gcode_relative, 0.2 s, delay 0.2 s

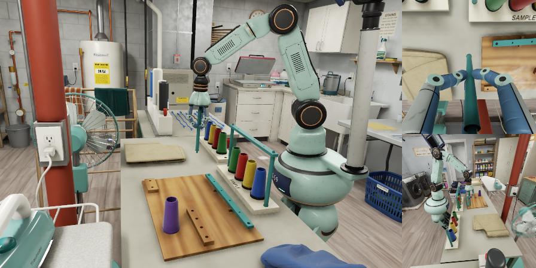R 391 -167 221, 1 0 -100, 48 88 1, 9, tips 0 -11 146, 12 7 146, -10 6 146. Base. Camera 683 919 525, -26 -92 -29, -97 25 5

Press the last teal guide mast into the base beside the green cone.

G91 G1 X-42.6 Y-21.4 Z-2.1 A0.0 B0.0 C0.0 S0.0
